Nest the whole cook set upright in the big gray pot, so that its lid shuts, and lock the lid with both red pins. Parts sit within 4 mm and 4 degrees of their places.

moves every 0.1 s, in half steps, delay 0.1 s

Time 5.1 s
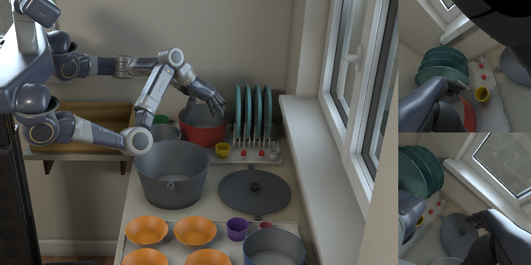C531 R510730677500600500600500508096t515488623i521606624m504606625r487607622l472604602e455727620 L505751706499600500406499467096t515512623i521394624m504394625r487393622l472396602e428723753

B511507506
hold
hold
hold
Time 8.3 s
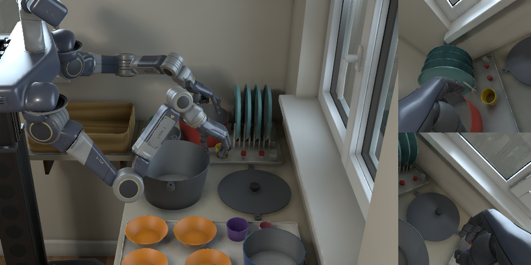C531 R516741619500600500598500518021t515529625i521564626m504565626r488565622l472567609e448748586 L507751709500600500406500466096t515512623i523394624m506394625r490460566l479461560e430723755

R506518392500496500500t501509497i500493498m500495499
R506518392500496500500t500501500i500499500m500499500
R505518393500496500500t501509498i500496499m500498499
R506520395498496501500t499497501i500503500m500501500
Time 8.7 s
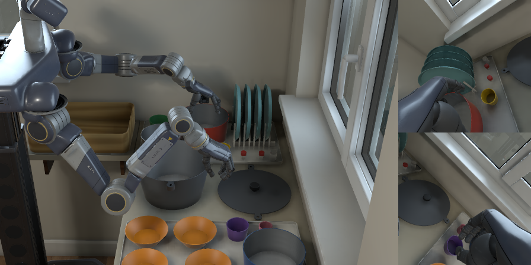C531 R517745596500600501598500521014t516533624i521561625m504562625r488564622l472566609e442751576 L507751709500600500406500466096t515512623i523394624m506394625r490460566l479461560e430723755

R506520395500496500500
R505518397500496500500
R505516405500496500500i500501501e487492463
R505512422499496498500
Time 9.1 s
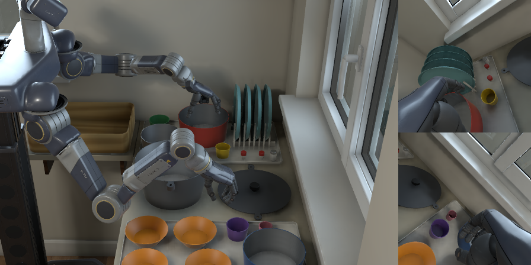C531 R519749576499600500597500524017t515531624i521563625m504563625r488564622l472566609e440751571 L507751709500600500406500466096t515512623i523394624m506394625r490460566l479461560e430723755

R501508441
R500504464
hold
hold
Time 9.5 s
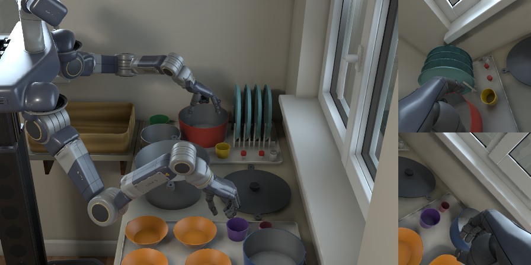C531 R520751564500600500597500526018t515530624i521563626m504563625r488564622l472566609e438750566 L507751709500600500406500466096t515512623i523394624m506394625r490460566l479461560e430723755

hold
hold
hold
hold
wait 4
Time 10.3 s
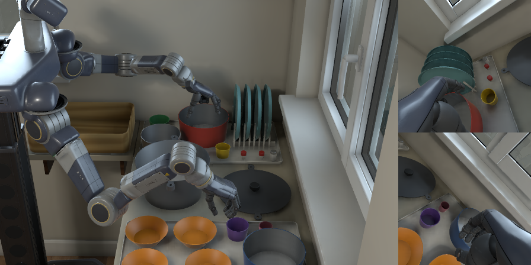C531 R520751565500600500597500526018t515530624i521563626m504563625r488564622l472566609e438750566 L507751709500600500406500466096t515512623i523394624m506394625r490460566l479461560e430723755

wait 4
Lt500499500i501502501m500501500
L499502503500506500500t500491501i500512501m500509500
L503504505501516502500t500488501i500514501m500512500
L508506509501524502500t500486501i500511500m500512500
L510508510502530503500t500489500i500510499m500512500
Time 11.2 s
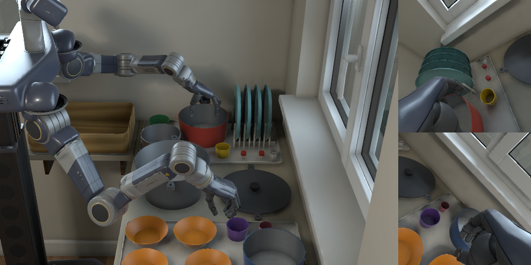C531 R520751565500600500597500526018t515530624i521563626m504563625r488564622l472566609e438750566 L508752710499600501403499476078t515500624i523409626m506405625r490460566l479461560e428724756

L511512512501536504500t500489500i500511500m500512500
L511512512501538504500t500487500i500512500m500512500
L511512512501536504500t500488500i500512500m500512500
L511510512502536503500t500489500i500512500m500512500e497490507
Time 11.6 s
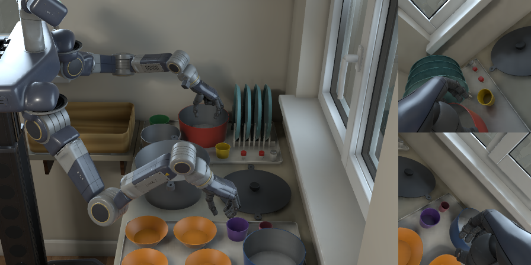C531 R520751565500600500597500526018t515530624i521563626m504563625r488564622l472566609e438750566 L511755713495600503400495503048t515485625i523423625m506421625r490460566l479461560e426724758

L511510512502538503500t500491500i500512500m500512500e501490504
L511510512501538504500t500491500i500507500m500512500
L512512511501536504500t500490500i500505500m500505500
L512512511502536503500t500496500i500503500m500504500
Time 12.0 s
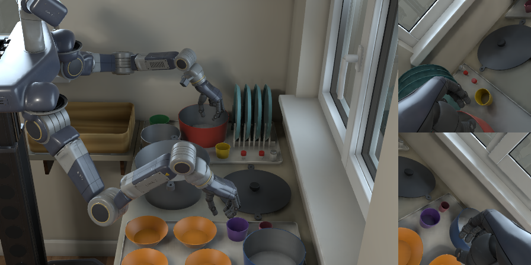C531 R520751565500600500597500526018t515530624i521563626m504563625r488564622l472566609e438750566 L513757715493600505404492528026t515475625i523434625m506434626r490460566l479461560e426723758

L511510512502538503500t500496500
L511510512502538503500t501489497i499506499m500507498r500500499l500500499
L510512510502538503500t500499500i500501500m500501500r499500500
L511512512502538503500t500501500r499500500
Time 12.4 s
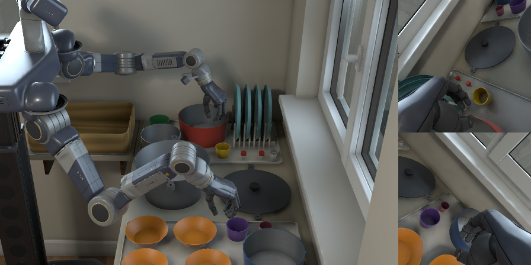C531 R520751565500600500597500526018t515530624i521563626m504563625r488564622l472566609e438750566 L516760718492599509416488553012t516466623i523439625m506439625r490460566l478461559e428722757

L511510512501538504500t499504501r500500501
L511510512502536506500l501500500
L511510509502534503500
L508510509502534503500
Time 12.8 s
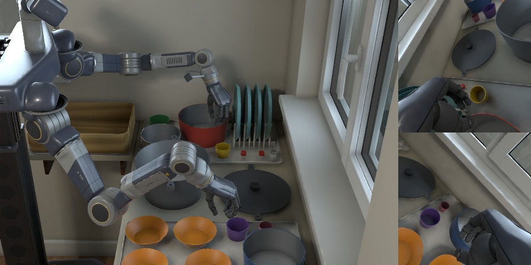C531 R520751565500600500597500526018t515530624i521563626m504563625r488564622l472566609e438750566 L519763721491599512434485574017t515469624i523437625m506437625r490460567l479461559e434721753

L506508508502528503500
L504504507501520502500r500500499
L503502505500512500500
R497498499 L498502501500506500500
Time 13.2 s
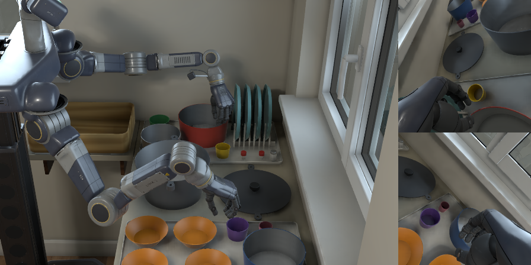C531 R520751565500600500597500526018t515530624i521563626m504563625r488564622l472566609e438750566 L521764722491599514450483585017t515469624i523437625m506437625r490460566l479461559e439718748

hold
hold
L498498501
hold
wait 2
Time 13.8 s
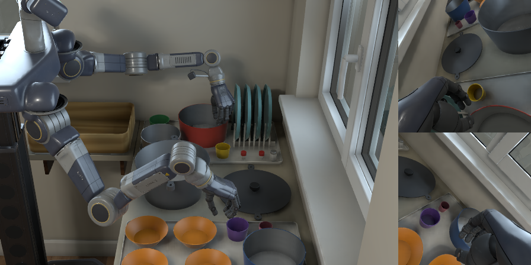C531 R520751565500600500597500526018t515530624i521563626m504563625r488564622l472566609e438750566 L521765722491599515451483585017t515469624i523437625m506437625r490460566l479461559e440718747

R496498501
hold
hold
L497502499e504492499
L496514498
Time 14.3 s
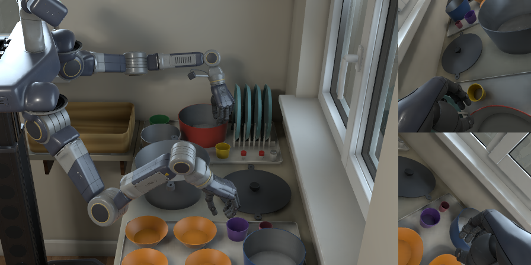C531 R519751565500600500597500526018t515530624i521563626m504563625r488564622l472566609e438750566 L521765722491599515451483586017t515469624i523437625m506437625r490460566l479461559e440718748

L496526501
L496530501
L497528499t500496500i500504500m500504500
L497526499t500495500i500505500m500505500
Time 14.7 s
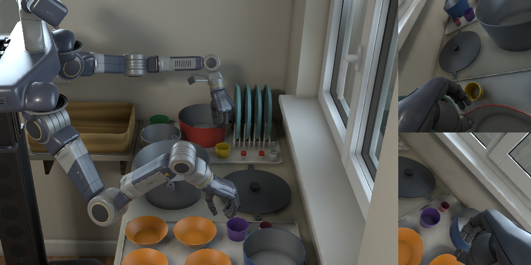C531 R519751565500600500597500526018t515530624i521563626m504563625r488564622l472566609e438750566 L521771722491599515451483585016t515469624i523438626m506438626r490460566l479461559e439720747

L497524499i500506500m500505500
L497512499t500496500i500506500m500505500
L497502499t500496500i500506500m501505500
Lt500496500i500506500m501506500
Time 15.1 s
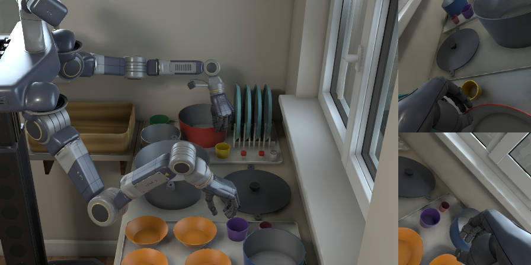C531 R519751565500600500597500526018t515530624i521563626m504563625r488564622l472566609e438750566 L521774722491599515451483585003t515463624i524446626m506445626r490460566l479461559e439722747

Lt500499500i500503500m500503500
Lt501488496i499506497m499505497r500500499
Lt504470485i496514492m498513491r500500497l500500498
Lt507456471i494522487m498520486
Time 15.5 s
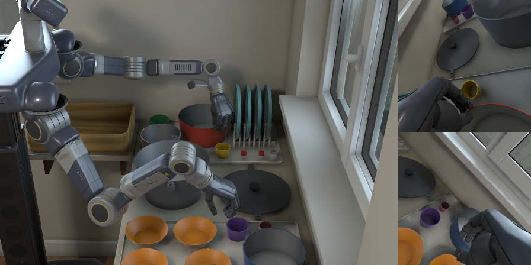C531 R519751565500600500597500526018t515530624i521563626m504563625r488564622l472566609e438750566 L521775722491599515451483585000t515460624i523449625m507449624r490460565l479461559e439722747

Lt508455469i494523486m497520486r500500497l501500497
Lt507455469i494524486m496522485r500500497
Lr500500497l501499498
L497496499r500500497l500500498
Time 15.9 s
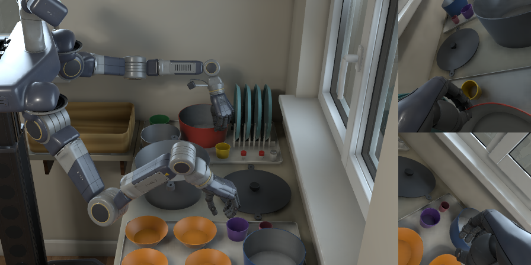C531 R519751565500600500597500526018t515530624i521563626m504563625r488564622l472566609e438750566 L521775722492599514451483585000t515459623i523449625m506449624r490460561l479460555e439722747

Lr500500497l500500498
hold
Lr500499498l500499498
hold
L497496499
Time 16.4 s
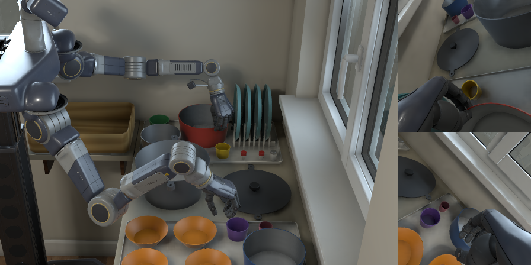C531 R519751565500600500597500526018t515530624i521563626m504563625r488564622l472566609e438750566 L521775722492599514451483585000t515459623i524449625m506449624r490460558l479460553e439722747

L497486499504500502500r499499499l500499499
L497466499508500504500
L499444498512500507500
L499424496516500509500i493524487r500499499l500499499
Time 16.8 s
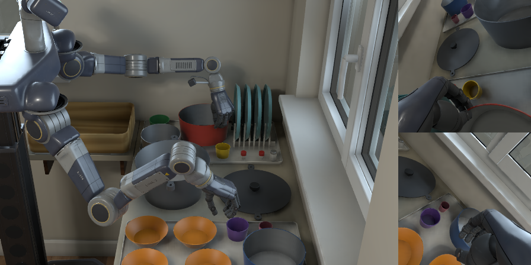C531 R519751565500600500597500526018t515530624i521563626m504563625r488564622l472566609e438750566 L521768723489598519451478584000t515460624i523450624m506449624r490459557l478459552e441718746

L499404496514500507500e527434489
L496390498t508453468i494522488r500498499e524432493
L495386496504500502500e518436490
L492390488e515440487
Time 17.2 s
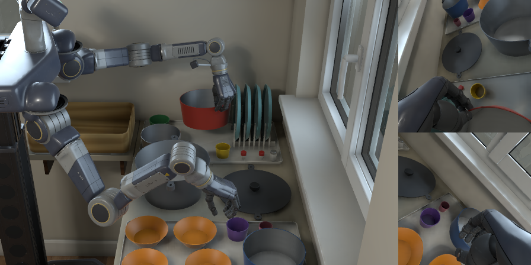C531 R519751565500600500597500526018t515530624i521563626m504563625r488564622l472566609e438750566 L521746722486596525452472583000t514460624i523451625m506448624r490457556l478458551e444705746

L488400467
L480416441
L474440419
L469468405e515492480
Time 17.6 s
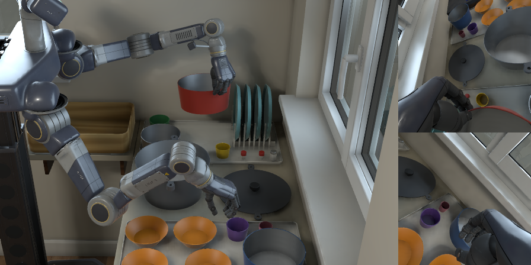C531 R519751565500600500597500526018t515530624i521563626m504563625r488564622l472566609e438750566 L517729710486596525452472583000t514460624i523450625m506449624r490457556l478458551e446697744

L466486397e514494478
L467494394
L465496395
L465498395
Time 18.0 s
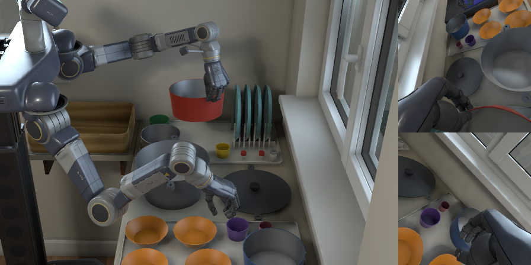C531 R519751565500600500597500526018t515530624i521563626m504563625r488564622l472566609e438750566 L511727688486596525452471583000t514460624i523450625m506448624r490457556l478458551e449698739

L468498396e526498456
L468498396e522490454
L465498395e523488448
L465502395
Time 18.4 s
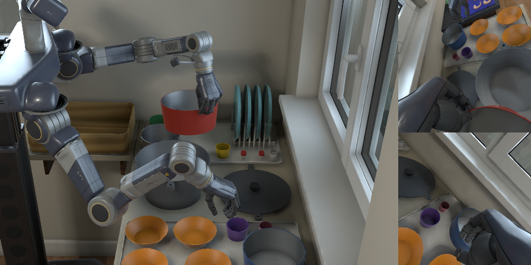C531 R519751564500600500597500526018t515530624i521563626m504563625r488564622l472566609e438750566 L505727667486596525452471583000t514460624i523450625m506448624r490457556l478458551e452697732

L466506397
L468510399
L468510403e516494434
L470512409e513496433
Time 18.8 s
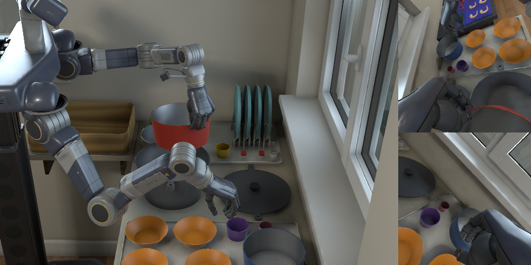C531 R519751564500600500597500526018t515530624i521563626m504563625r488564622l472566609e438750566 L497730642486596525452471583000t514460624i523450625m506448624r490457556l478458551e458697716

L473510424e511498437
L478508442e505500453
L486504466e504496466
L494500487
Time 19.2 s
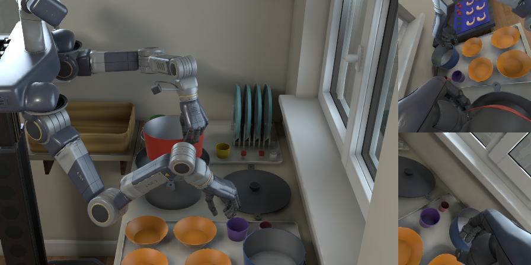C531 R519751564500600500597500526018t515530624i521563626m504563625r488564622l472566609e438750566 L493732629486596525452471583000t514460624i523450625m506448624r490457556l478458551e459697708

hold
hold
hold
L497496502503500501500
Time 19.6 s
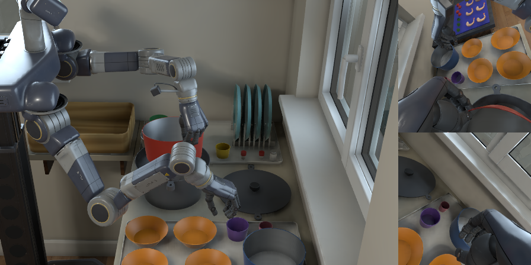C531 R519751564500600500597500526018t515530624i521563626m504563625r488564622l472566609e438750566 L493732628486596525452472583000t514460624i523450625m506449624r490457556l478458551e459697706

L496500501
L489518498506500498500
L483542497507500496500
L487570499
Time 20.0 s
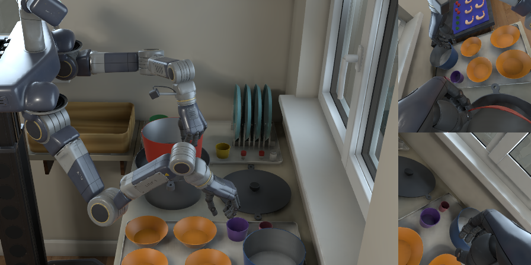C531 R519751564500600500597500526018t515530624i521563626m504563625r488564622l472566609e438750566 L492736627487595527452470582000t514460624i523450625m506448624r490457556l478458551e459698706

L493588504501500497500t509453467m498522486e496546515
L496584505e494542516
L496570505499500498500e493538514
L493552504493500497500e490538524
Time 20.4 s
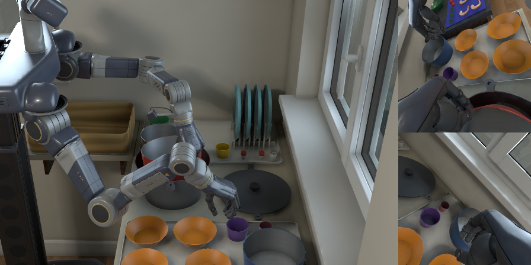C531 R520751564500600500597500526018t515530624i521563626m504563625r488564622l472566609e438750566 L491755628490596526451473583000t514460624i523450625m506448625r490457556l478458551e458709709

L493538507491500494500e489534529
L494528509490502492500e488528532
L493524507488502493500e486528533
L493516504487500492500e485528532
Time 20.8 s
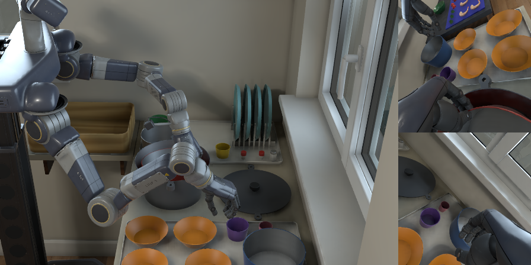C531 R519751564500600500597500526018t515530624i521563626m504563625r488564622l472566609e438750566 L490763629494598518450482585000t514460624i523450625m506448625r490457556l478458551e456714715

R498498501 L495510503486500490500e484528530
L495506503484500491500e483526531
L495506503484502491500
L495506503483502490500
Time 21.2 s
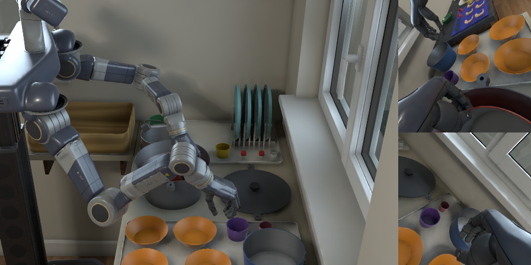C531 R519751564500600500597500526018t515530624i521563626m504563625r488564622l472566609e438750566 L490766628502600504450498587000t514459623i523450625m506449624r490457556l478458551e452722723

L496506505483500490500
L496506505483500490500
L497506502483502490500
L494506502483502490500e474530525
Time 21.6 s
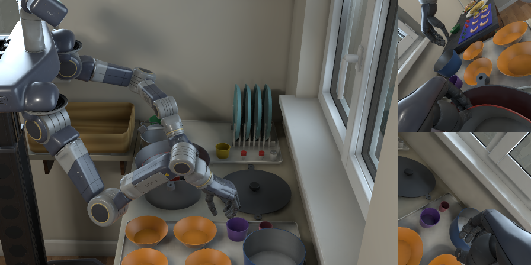C531 R519751564500600500597500526018t515530624i521563626m504563625r488564622l472566609e438750566 L490767628510599491451513586000t514459623i523450625m506448625r490457556l478458551e446729729

L495506503483500490500
L495506503483500490500t509456469i494523486m498523484
L497506502483500490500
L497506502482502488500
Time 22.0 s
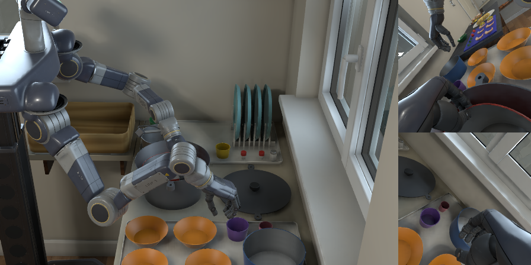C531 R519751564500600500597500526018t515530624i521563626m504563625r488564622l472566609e438750566 L490769628518596479453527584000t514458623i523449625m506448625r490457556l478458551e440736733

L495508503484502487500
L495508503483500490500
L496506501483500490500e470524513
L496508501485502488500
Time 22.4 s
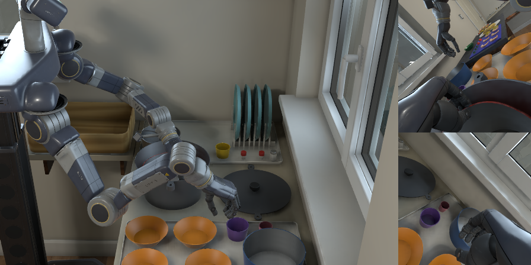C531 R519751564500600500597500526018t515530624i521563626m504563625r488564622l472566609e438750566 L490771628525591468456540580000t514457622i523449625m506447626r490457556l478458551e434742735

L497506502486502490500t509458471i493525486m498525482
hold
hold
L496498501499500498500
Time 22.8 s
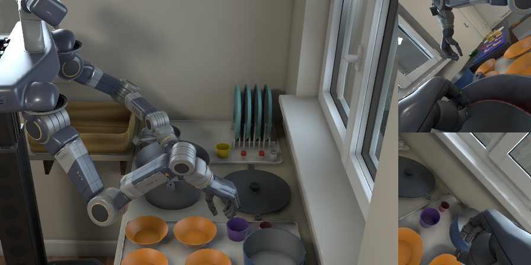C531 R519751564500600500597500526018t515530624i521563626m504563625r488564622l472566609e438750566 L490772628529587461459548578000t514457622i524448625m506447626r490457556l478458551e430745737

hold
L497498502496500498500
hold
hold
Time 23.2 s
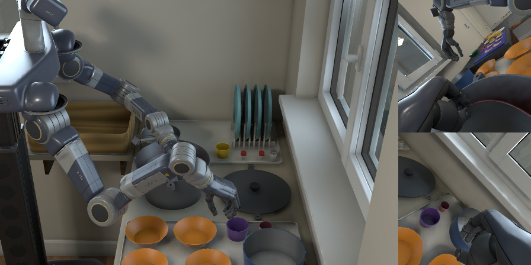C531 R519751564500600500597500526018t515530624i521563626m504563625r488564622l472566609e438750566 L490772628529587460459549577000t514457622i524448625m506447626r490457556l478458551e429745738

Lt510459472m498526481
hold
L498500501
hold
L497500502
hold
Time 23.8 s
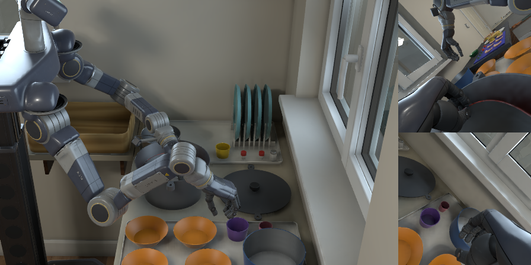C531 R519751564500600500597500526018t515530624i521563626m504563625r488564622l472566609e438750566 L490772628529587460459549577000t514457622i524448625m506447626r490457556l478458551e429745738

hold
Li492526485m498527480
Lt505477489i496514494m499515491
Lt500499500i500501500m500501500
Lt500501500i500499500m500499500
Lt500502499i499498499m500498499
Lt500502499m500498499
